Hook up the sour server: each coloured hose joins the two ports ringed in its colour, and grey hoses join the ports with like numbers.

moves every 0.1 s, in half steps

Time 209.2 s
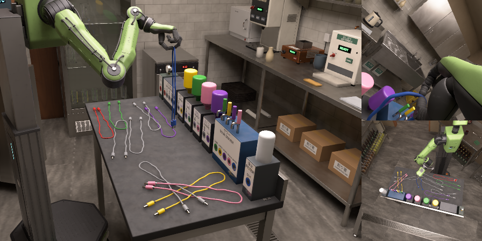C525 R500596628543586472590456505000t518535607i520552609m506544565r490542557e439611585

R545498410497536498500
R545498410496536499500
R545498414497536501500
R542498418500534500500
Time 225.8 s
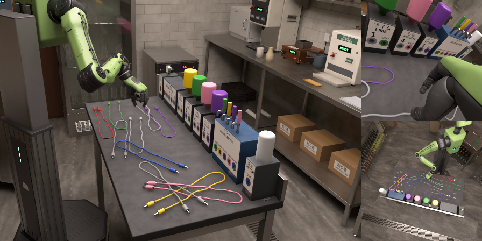C525 R457666647500600501596500471017t516524624i515569625m506543575r490540566e419614577

B506500574
B506500570
B506500565
B505500558
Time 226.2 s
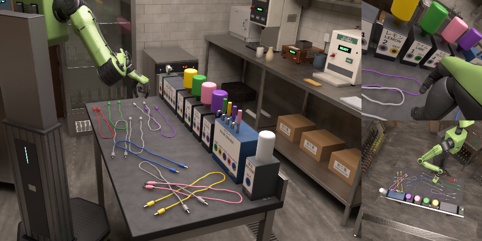C525 R456666673500600501600500492017t516524624i515569625m506543575r490540566e434614598

R498500499 B504500548
B503500536
B502500524
R499500497 B501500511
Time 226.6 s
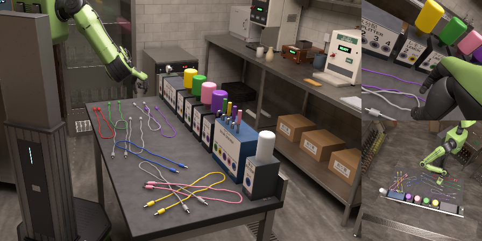C525 R454666685500600501600500502017t516524624i515569625m506543575r490540566e440614610

R501500496500502500500 B496500501
B486500497
B473500495
B461500493
